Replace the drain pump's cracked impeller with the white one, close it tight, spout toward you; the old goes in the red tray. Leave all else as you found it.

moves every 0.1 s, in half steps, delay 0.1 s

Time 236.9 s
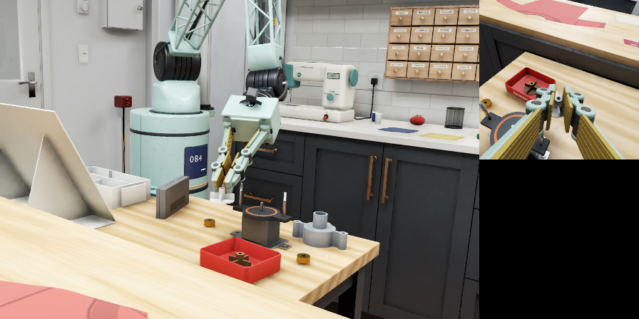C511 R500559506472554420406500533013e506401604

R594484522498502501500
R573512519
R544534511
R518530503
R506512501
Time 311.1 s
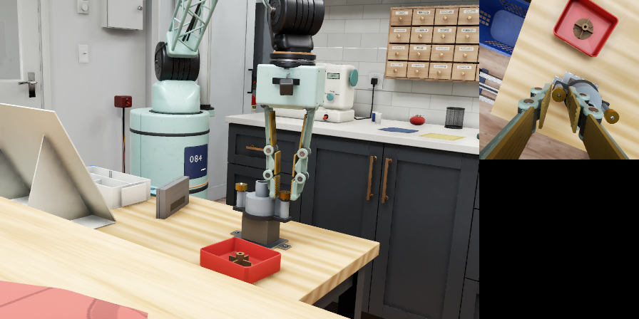C511 R527562500500600500404500526025e492409590

hold
hold
hold
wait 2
R502498499500534500500
R502498499500570500500
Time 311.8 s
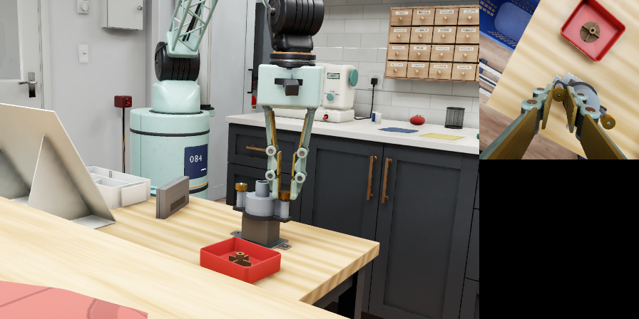C511 R527562500500600500403500524023e492409590

R502498499500586500500
R499498498500584500500
R499498498500584500500
R499498498500586500500
R500498500500586500500
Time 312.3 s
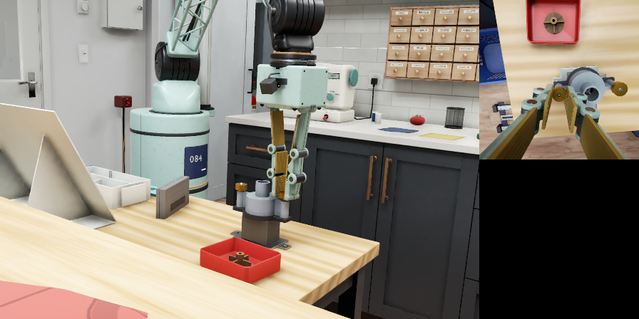C511 R527562500500600500441500581023e492409590

R500498500499586498500
R500498500499584498500
R500500500500584500500
R500498500500584500500
R500498500500584500500
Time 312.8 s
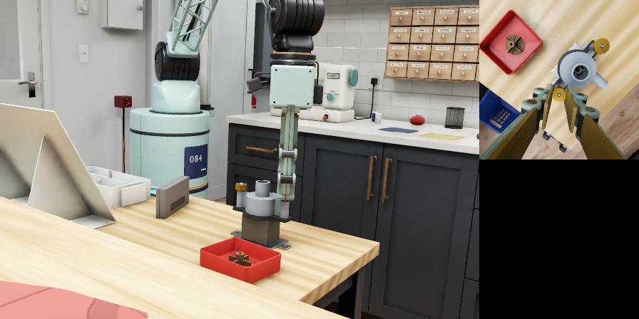C511 R527562500500600500523500597023e492409590

R500498500499584498500
R500498500499586498500
R500498500499586498500
R500498500502584499500
R500498500500584500500
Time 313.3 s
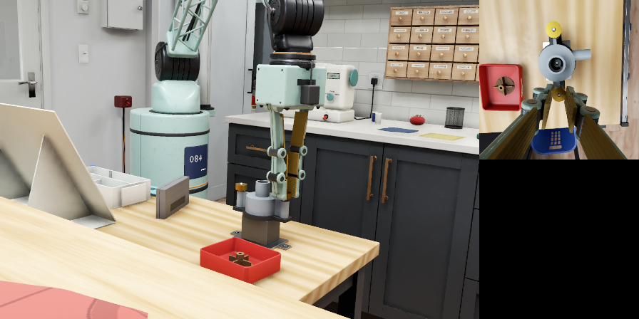C511 R527562500500600499580500560023e492409590

R500498500500584500500
R500498500500586500500
R500498500501586497500
R500500500499584498500
R500500500499584498500
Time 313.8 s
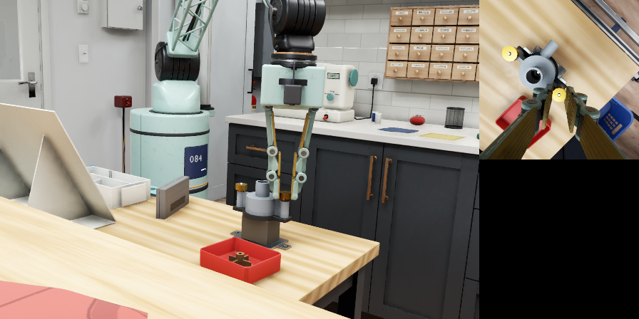C511 R527562500500600500598500478023e492409590

R500500500499586498500
R500500500499586498500
R500500500499584498500
R500500500499584498500
R500500500499584498500
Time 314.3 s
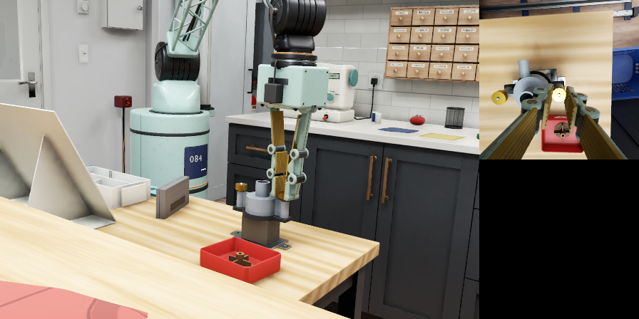C511 R527562500499600500554500416023e492409590

R502500499499584498500
R502500499499584498500
R502500499499586498500
R500500500499586498500
R500500500499584498500
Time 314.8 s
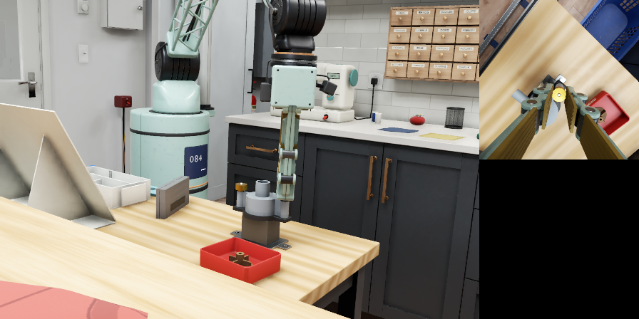C511 R527562500499600501480500402023e492410589

R502500499499584498500
R502500499499584498500
R502500499497580499510
R502500499497556499507
R502500499499528498500
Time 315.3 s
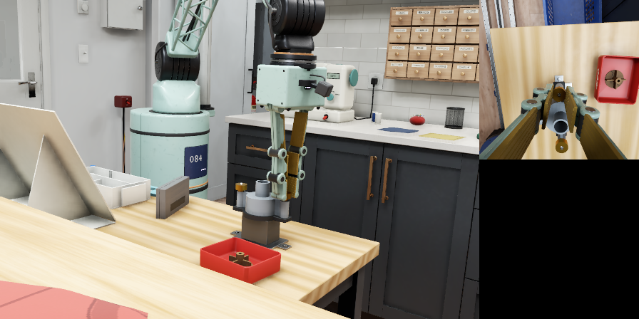C511 R527562500500600500419500442023e492410589

R500500500500508500500
hold
hold
hold
hold
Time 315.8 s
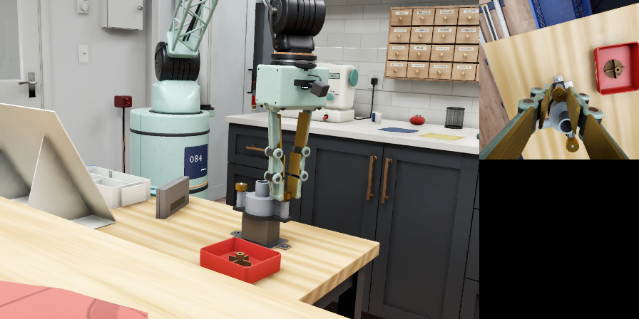C511 R527562500500600500415500447030e492410589

hold
R500500500500466500500
R500498500500432500500
R500498500500416500500
R500500500500414500500
R500502500500414500500
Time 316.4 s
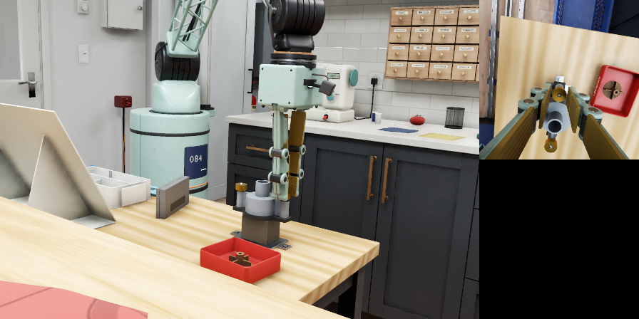C511 R527562500500600500455500411030e492409590

R500500500500416500500
R500500500500416500500
R500500500501416502500
R500500500501416502500
R502500499500416500500
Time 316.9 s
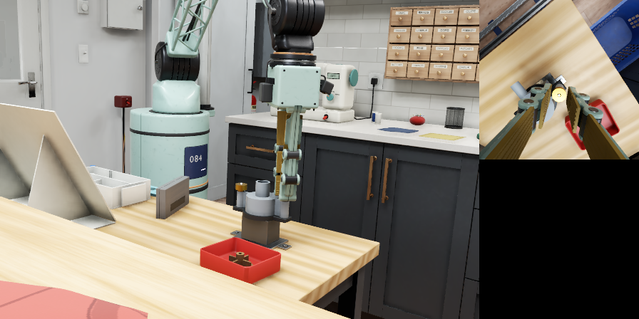C511 R527562500500600500524500403030e492409590

R500500500500416500500
R500500500500416500500
R500500500500414500500
R499500498500414500500
R500500500500416500500
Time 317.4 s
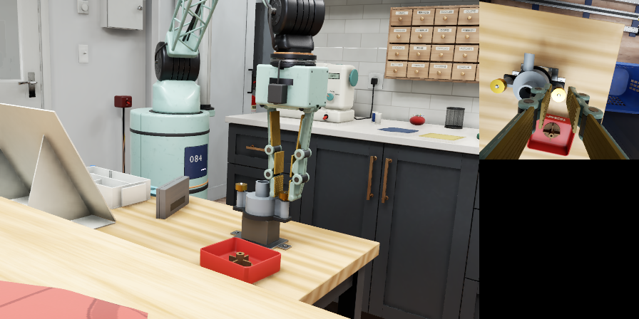C511 R527562500500600500585500448030e492409590

R500500500500416500500
R500498500498416501500
R500500500498416501500
R501500502501416502500
R500500500501416502500
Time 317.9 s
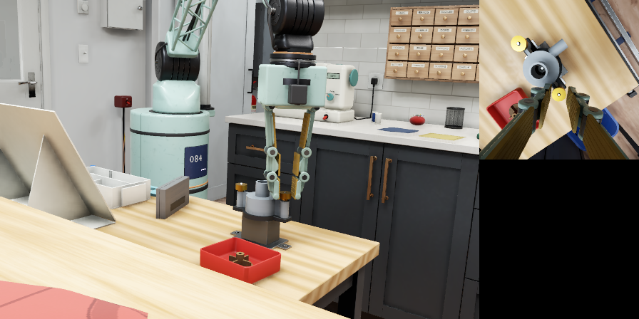C511 R527562500500600499595500530030e492409590

R500500500500416500500
R500500500500416500500
R500500500500414500500
R500502500500416500500
R500498500500416500500
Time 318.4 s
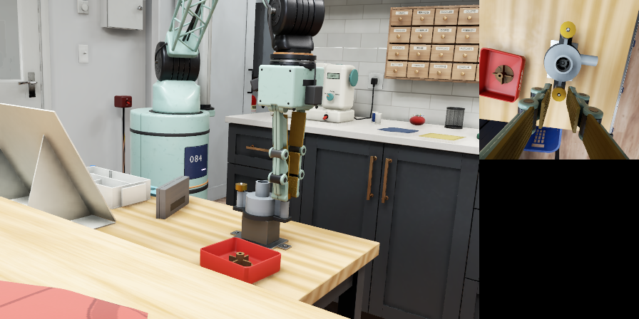C511 R527562500500600500547500588030e492409590

R500500500500416500500
R500500500500414500500
R500500500500416500500
R500500500498416501500
R500500500498416501500
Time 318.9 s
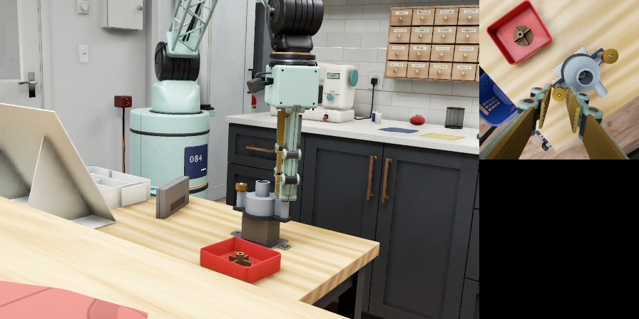C511 R527562500501600500471500596030e492409590

R500500500501416502500
R500500500501416502500
R500500500500416500500
R500500500500416500500
R499500498500420500470
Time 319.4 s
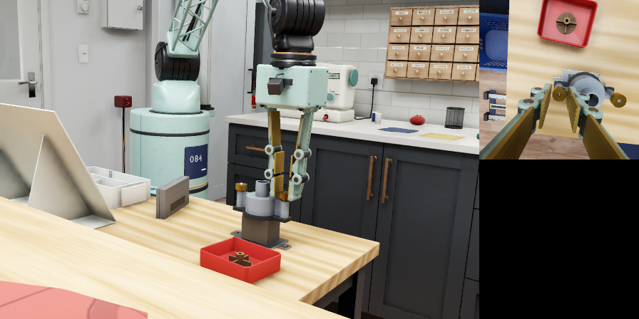C511 R527562500500600500412500548030e492409590

R500502500500444500500
R500498500500472500500
hold
R500500500
hold
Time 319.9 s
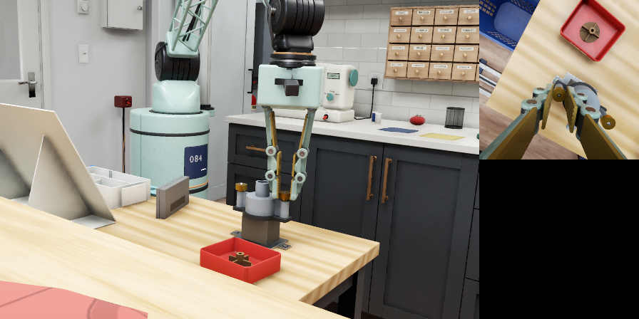C511 R527562500500600500403500523023e492409589

hold
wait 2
R500500500500534500500
R500500500500568500500
R500500500500584500500
R500500500500586500500
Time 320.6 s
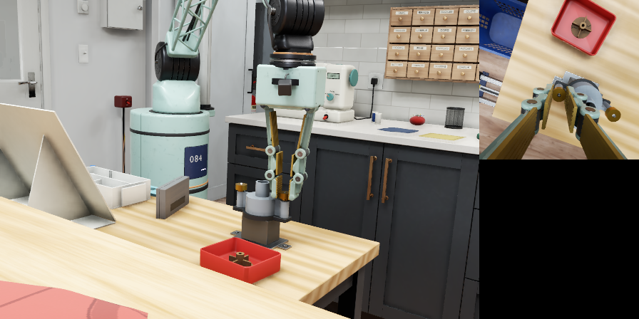C511 R527562500500600500415500552023e492409589

R500500500500586500500
R500500500500584500500
R500500500499584498500
R500500500499584498500
R500500500499584498500
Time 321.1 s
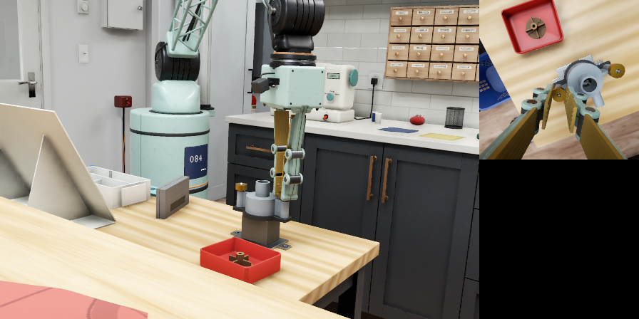C511 R527562500500600500476500597023e492409590

R502500499500584500500
R502500499500584500500
R500500500499586498500
R500500500499586498500
R500500500499584498500
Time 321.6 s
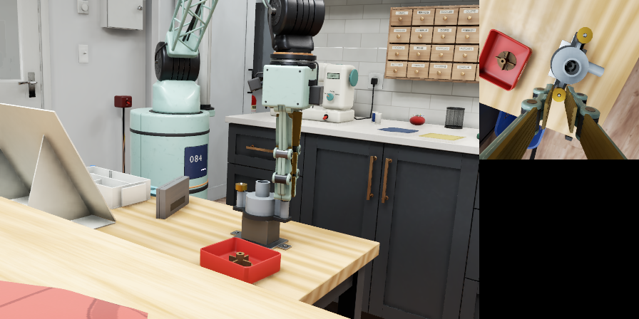C511 R527562500500600500545500590023e492409590

R502500499500584500500
R502500499500584500500
R502500499500584500500
R500500500500584500500
R500500500499584498500
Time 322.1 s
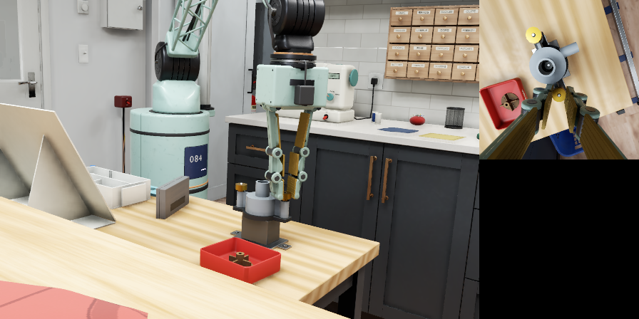C511 R527562500500600500597500525023e492409590

R500500500499584498500
R500500500499586498500
R502500499500586500500
R500500500499584498500
R500500500499584498500
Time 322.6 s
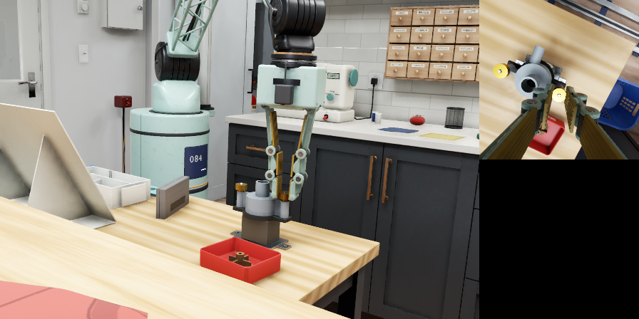C511 R527562500499600500586501450023e492409590

R500500500499584498500
R500500500501584497500
R500500500499584498500
R500500500499584498500
R500500500499584498500
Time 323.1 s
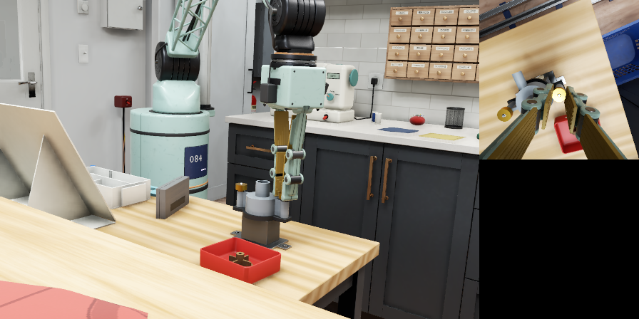C511 R527562500499600500527500404023e492410590

R500500500499586498500
R500500500499586498500
R500500500500584500500
R500500500500584500500
R500500500499584498500
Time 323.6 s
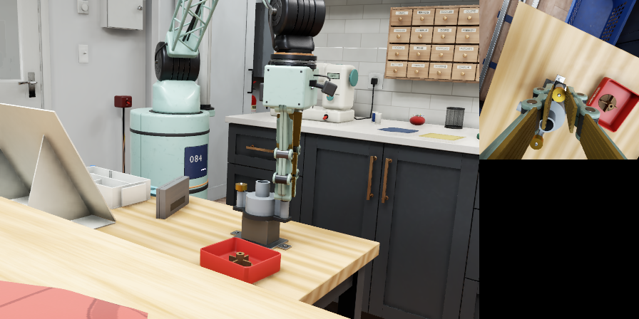C511 R527562500500600500451500413023e492410589

R500500500499580498510
R500500500500554500507
R500500500500528500500
hold
hold
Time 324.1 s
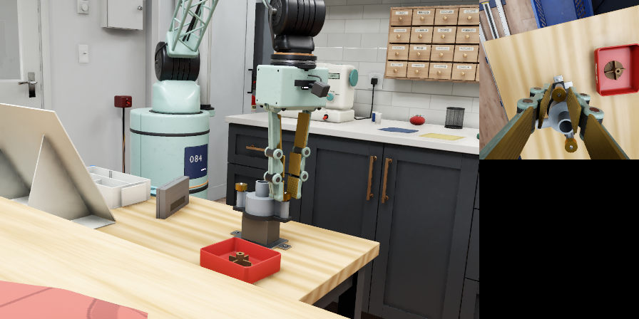C511 R527562500500600500415500447030e492410589

hold
hold
hold
R500500500500466500500
R500500500500432500500
R500500500500416500500
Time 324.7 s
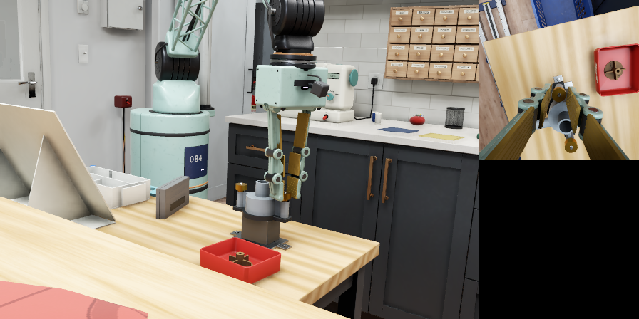C511 R527562500500600500425500434030e492409589

R500500500500414500500
R500500500500414500500
R500500500501414502500
R500500500501416502500
R502500499500416500500
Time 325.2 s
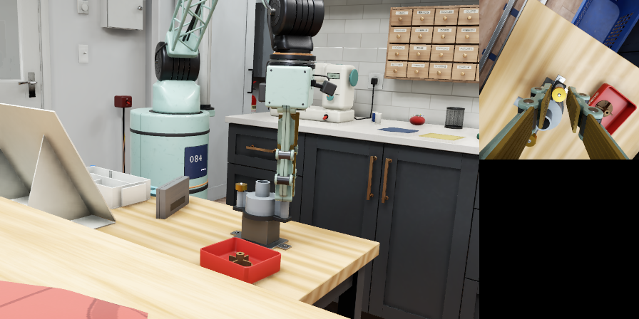C511 R527562500500600500493500400030e492410589

R500500500500416500500
R500500500500416500500
R500500500500414500500
R500500500500414500500
R500500500500416500500
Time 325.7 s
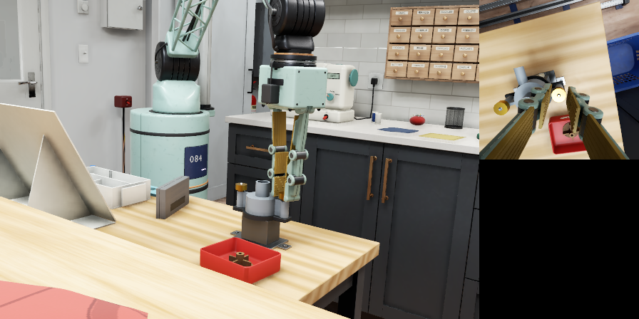C511 R527562500500600500565500424030e492409589

R500500500500416500500
R500500500500416500500
R500500500498416501500
R500500500498414501500
R500498500500416500500
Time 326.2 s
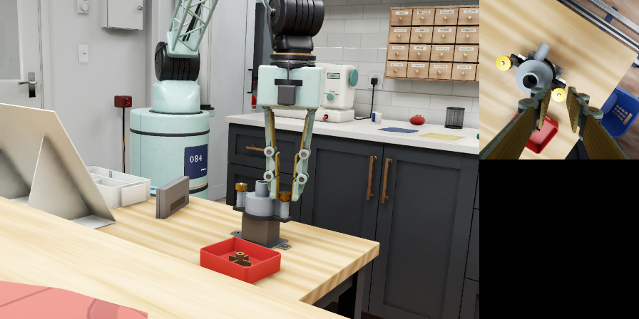C511 R527562500500600499600500492030e492409590

R500500500501416502500
R500500500501416502500
R500500500500416500500
R500500500500416500500
R500500500500416500500
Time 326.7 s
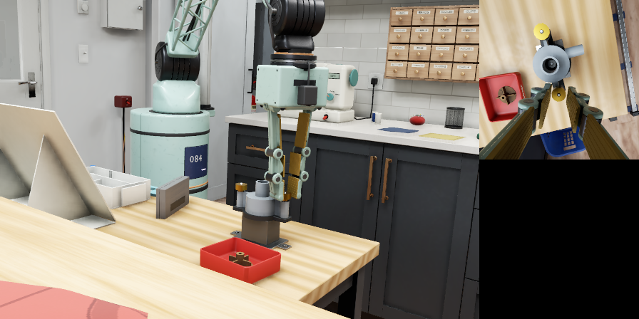C511 R527562500500600500577500564030e492409590

R500500500500416500500
R500500500500416500500
R500500500500416500500
R500500500498416501500
R500500500498414501500
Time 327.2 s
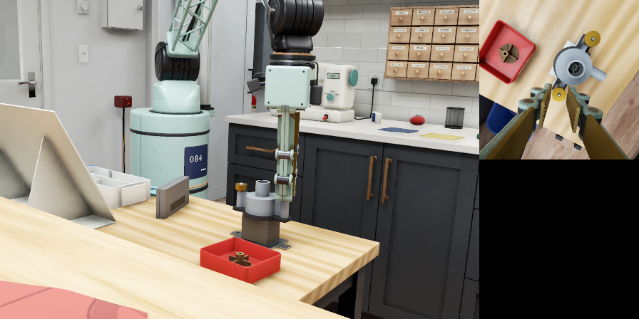C511 R527562500500600500510500600030e492409590

R500500500501414502500
R500500500501416502500
R500500500500416500500
R500498500500416500500
R500500500500416500500
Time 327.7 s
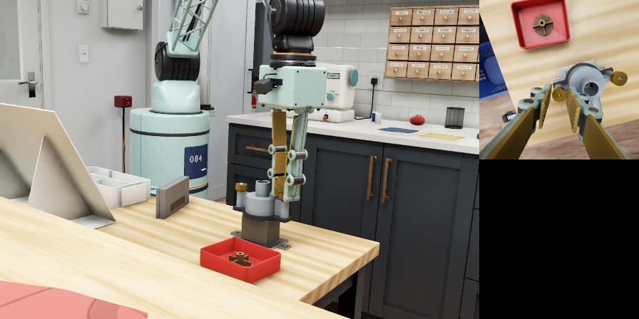C511 R527562500500600500437500577030e492409590

R500502500500416500500
R500500500500420500470
R500500500500444500500
R500500500500472500500
hold
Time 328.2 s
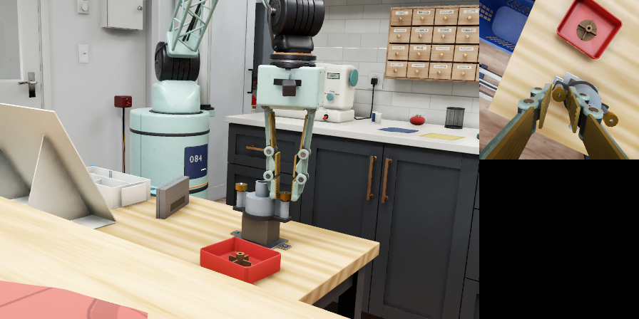C511 R527562500500600500403500524024e492410589

hold
hold
hold
hold
R500500500500534500500
R500500500500568500500
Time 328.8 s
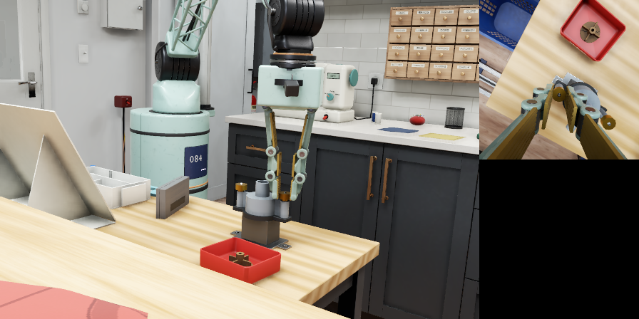C511 R527562500500600500403500525023e492410589

R500500500500586500500
R500500500500586500500
R500500500500584500500
R500500500500584500500
R500500500499584498500
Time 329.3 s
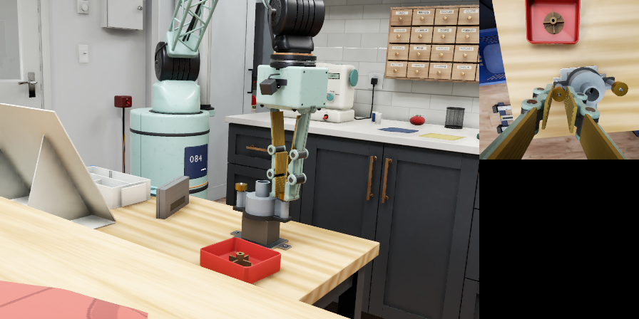C511 R527562500500600500447500585023e492410589

R500500500499584498500
R500500500499586498500
R500500500500586500500
R500500500500584500500
R500500500500584500500
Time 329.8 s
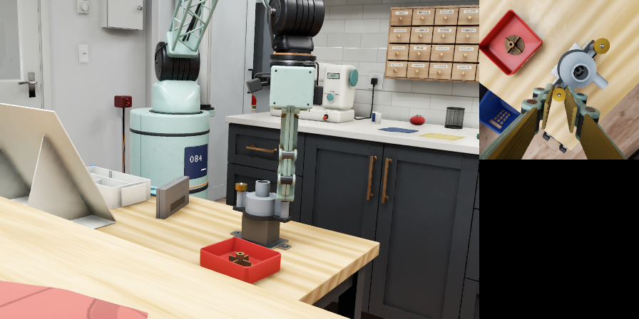C511 R527562500500600500515500599023e492410589

R500500500500584500500
R500500500499584498500
R500500500499584498500
R500500500500586500500
R500500500500584500500
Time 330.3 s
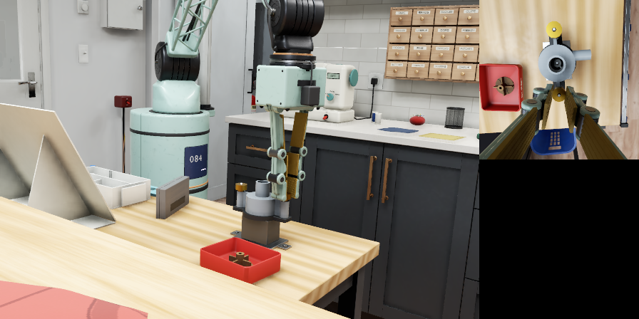C511 R527562500500600500584500554023e492409590

R500500500500584500500
R500500500499584498500
R500500500499584498500
R500500500500584500500
R500500500502586499500
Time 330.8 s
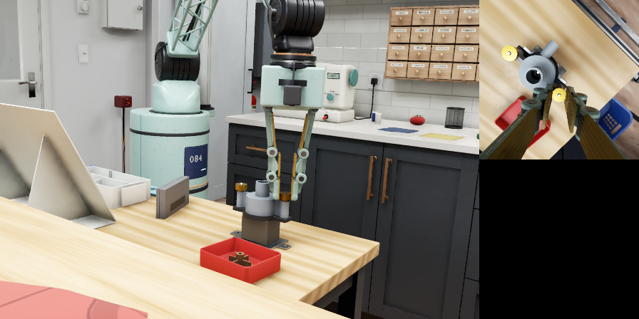C511 R527562500500600499598500479023e492409590

R500500500499586498500
R500500500499584498500
R500500500499584498500
R500500500501584497500
R500500500499584498500
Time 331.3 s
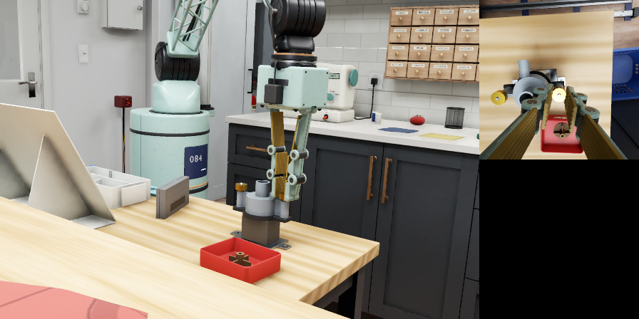C511 R527562500499600500555500416023e492410589

R500500500499586498500
R502500499499584498500
R500500500499584498500
R502500499499584498500
R500500500499584498500
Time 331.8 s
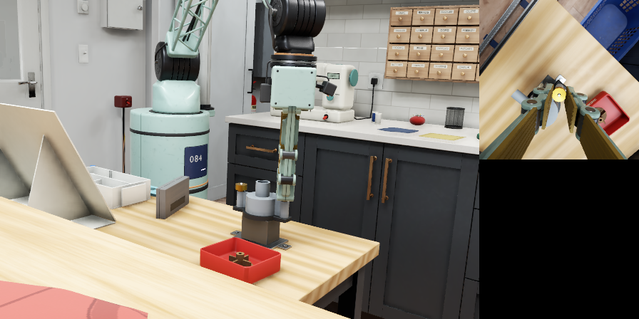C511 R527562500499600500480500402023e492410589

R500500500499584498500
R500500500499586498500
R502500499500580500510
R502500499500556500507
R502500499499526498500
